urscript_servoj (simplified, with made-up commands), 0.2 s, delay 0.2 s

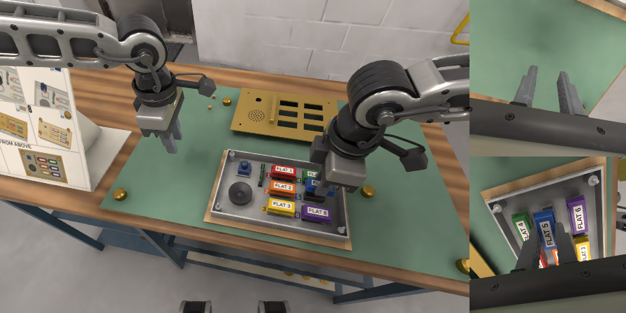R joints 100 50 -113 129 -95 74 3, 327 -168 77, 0 0 -100, -97 24 0, 21. L joints 99 36 -110 105 -87 75 -28, 424 131 88, 0 0 -100, -99 10 0, 29. Torso joints 426. Base. Head 0 53. Camera 114 0 450, 60 0 -80, 0 -100 0
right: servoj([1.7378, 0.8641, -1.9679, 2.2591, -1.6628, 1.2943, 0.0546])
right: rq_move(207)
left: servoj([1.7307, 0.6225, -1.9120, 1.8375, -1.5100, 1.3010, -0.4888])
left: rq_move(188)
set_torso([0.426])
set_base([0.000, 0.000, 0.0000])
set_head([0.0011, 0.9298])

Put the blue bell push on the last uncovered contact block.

right: servoj([1.7065, 0.8537, -1.9820, 2.2583, -1.6980, 1.2725, 0.0290])
right: rq_move(255)
set_base([0.000, 0.000, 0.0001])
